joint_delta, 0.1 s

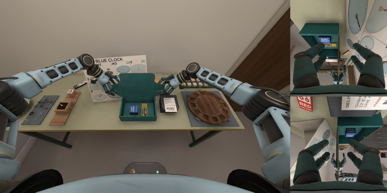R joints 73 40 -86 70 128 -60 -168, 564 -97 980, 0 74 -67, -100 -1 -1, 47, tips 19 -31 131, 19 32 131, -19 31 130, -19 -32 131. L joints 86 45 -97 73 119 -67 -160, 564 187 990, 1 -50 -87, 100 1 0, 67, tips 19 42 131, 19 -42 131, -19 -42 131, -19 42 131. Torso joints 769. Base. Head 0 52. Camera 130 0 1461, 61 0 -79, 0 -100 0

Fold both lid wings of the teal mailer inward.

R500500500500500500500492t500504501i500495500m500496501r500505500 L500500500500500500500491t500495500i500505500m500505500r500495500 B500500500 E500499
